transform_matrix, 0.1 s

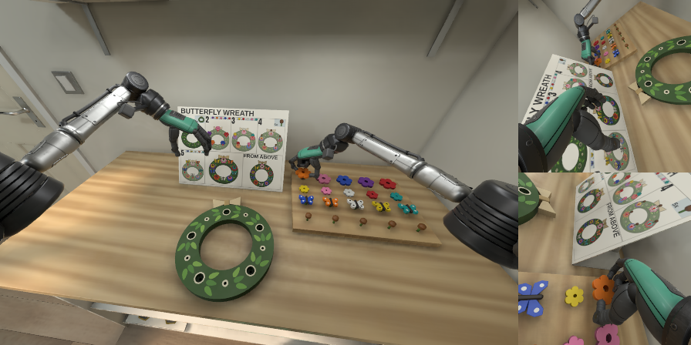R 668 -137 56, 0 0 -100, 56 83 0, 28, tips 17 18 107, 16 77 108, 6 44 65, -10 41 57, -22 41 52. L 620 251 177, 0 0 -100, -14 99 0, 78, tips 15 0 124, 21 -93 125, 4 -93 125, -12 -93 122, -27 -91 108. Base. Head 3 32. Camera 148 5 482, 78 4 -63, 5 -100 -1
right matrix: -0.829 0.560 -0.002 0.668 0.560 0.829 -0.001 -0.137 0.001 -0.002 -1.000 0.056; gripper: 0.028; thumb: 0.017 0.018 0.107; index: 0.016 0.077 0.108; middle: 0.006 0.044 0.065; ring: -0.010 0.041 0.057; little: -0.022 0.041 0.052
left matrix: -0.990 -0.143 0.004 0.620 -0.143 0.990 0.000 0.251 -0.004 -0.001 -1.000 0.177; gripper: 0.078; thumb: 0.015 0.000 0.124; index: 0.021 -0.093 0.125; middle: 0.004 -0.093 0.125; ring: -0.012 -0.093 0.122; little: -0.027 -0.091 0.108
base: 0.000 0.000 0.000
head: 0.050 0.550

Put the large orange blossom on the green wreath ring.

right matrix: -0.844 0.537 -0.008 0.619 0.537 0.844 0.003 -0.125 0.008 -0.002 -1.000 0.064; gripper: 0.013; thumb: 0.016 0.025 0.105; index: 0.017 0.070 0.106; middle: 0.006 0.044 0.063; little: -0.021 0.041 0.051
left matrix: -0.990 -0.143 0.005 0.620 -0.143 0.990 0.000 0.251 -0.005 0.000 -1.000 0.178; little: -0.027 -0.095 0.107
